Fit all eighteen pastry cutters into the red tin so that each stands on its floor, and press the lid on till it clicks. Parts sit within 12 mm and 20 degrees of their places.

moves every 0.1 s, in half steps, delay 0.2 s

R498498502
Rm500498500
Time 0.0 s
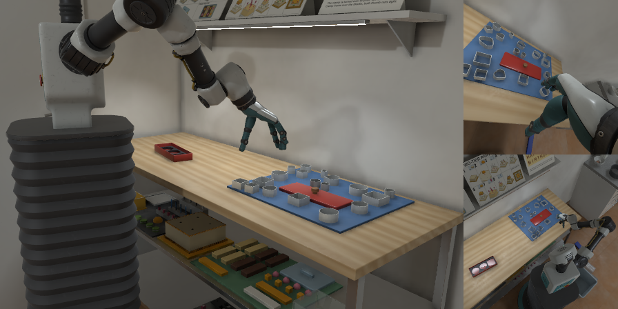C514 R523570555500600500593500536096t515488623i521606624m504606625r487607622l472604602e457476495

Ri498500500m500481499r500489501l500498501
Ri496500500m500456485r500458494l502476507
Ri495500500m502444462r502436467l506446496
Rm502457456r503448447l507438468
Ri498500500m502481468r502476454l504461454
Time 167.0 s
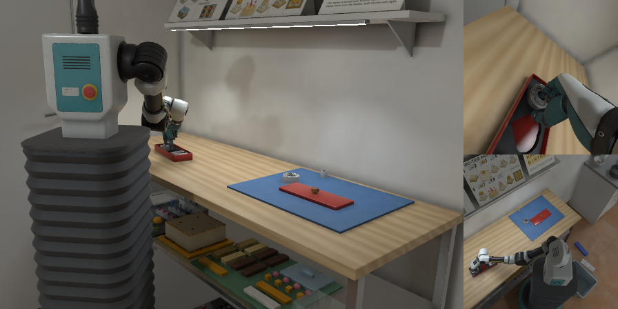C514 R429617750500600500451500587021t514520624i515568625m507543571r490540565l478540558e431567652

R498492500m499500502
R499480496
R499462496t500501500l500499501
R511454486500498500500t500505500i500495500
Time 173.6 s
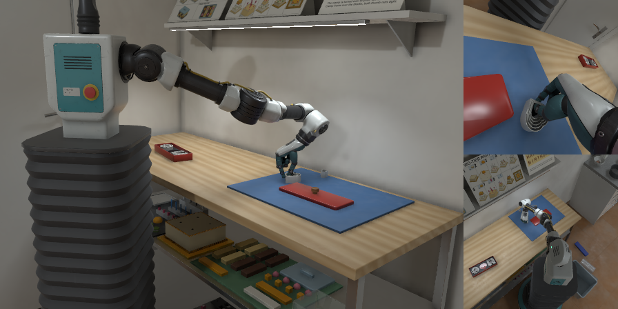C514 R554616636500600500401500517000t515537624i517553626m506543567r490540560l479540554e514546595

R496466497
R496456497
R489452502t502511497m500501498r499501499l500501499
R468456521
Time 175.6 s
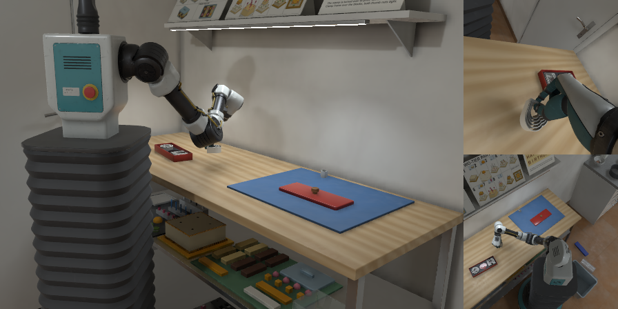C514 R472605706499600499402500521000t516537624i517553626m506545563r490543556l478542551e473575632

R386496596
R387496594502502498500
R394496589
R413496572
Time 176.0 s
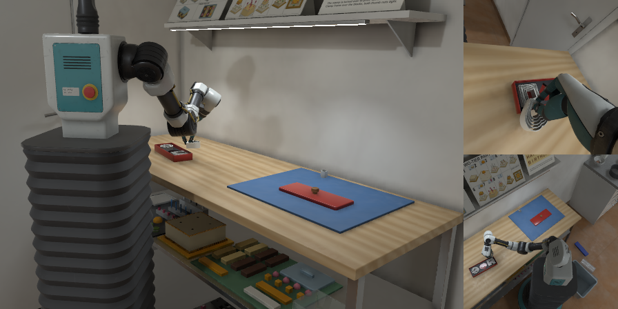C514 R449605727500600499402500522000t516537624i517553626m506545563r490543556l478542551e451567650

R441496549
R474498524
R493498505502502500500
R500498498
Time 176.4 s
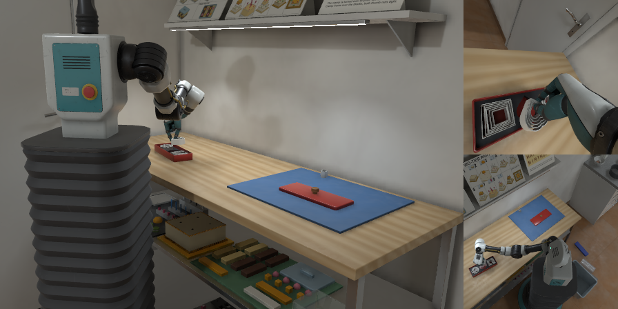C514 R435605738500600500402500522000t516537624i517553626m506545563r490543556l478542551e443557659

hold
hold
hold
R488506500505508497500
R480514501507514495500
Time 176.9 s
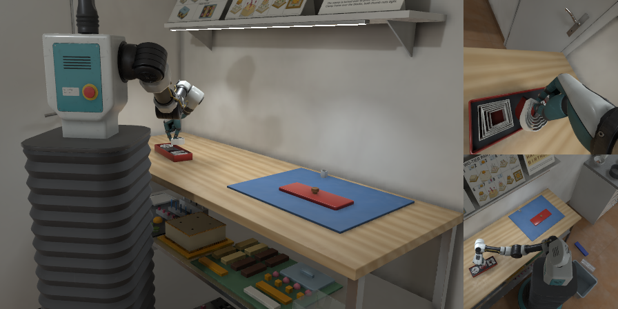C514 R435605738500600500403500523000t516537624i517553626m506545563r490543556l478542551e443557659

R474518500509518493500
R475518502509518493500
R482522501
R494522499503504496500
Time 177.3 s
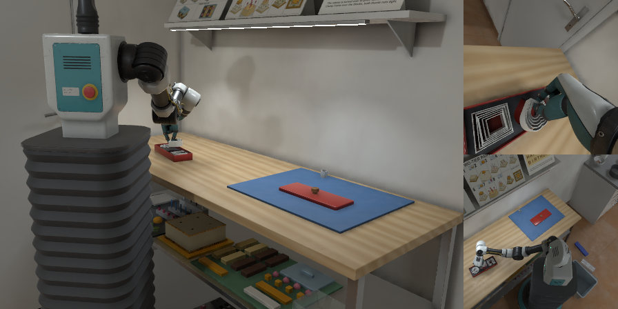C514 R432608739504600505405502532000t516537624i517553626m506545563r490543556l478542551e438564654

R498520498
R496516497
R492508497
R489504492
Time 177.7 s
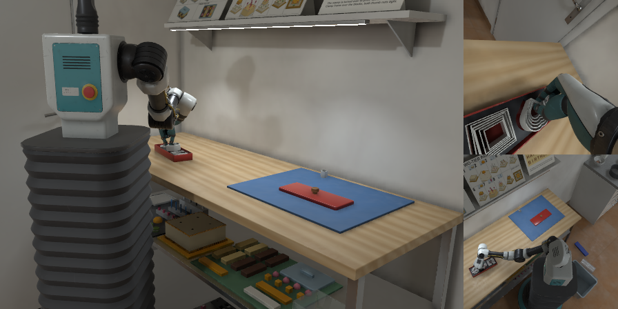C514 R430613739506600506407503535000t516537624i517553626m506545563r490543556l478542551e437565653

R491504494500500502500
R496506497497500506500
R502506500494500509500
R506504503491500515500
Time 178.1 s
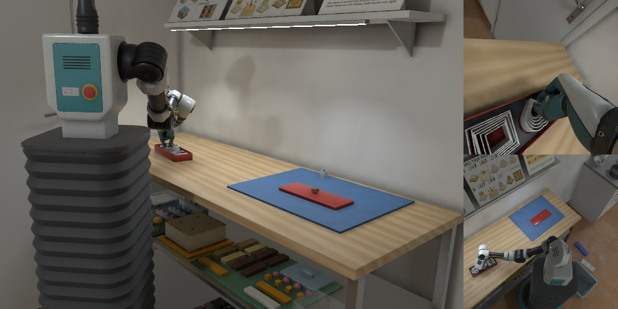C514 R429615738505600506406502535000t516537624i517553626m506545563r490543556l478542551e437566653

R506504503491500515500
R504504503494500513500
hold
R500498498
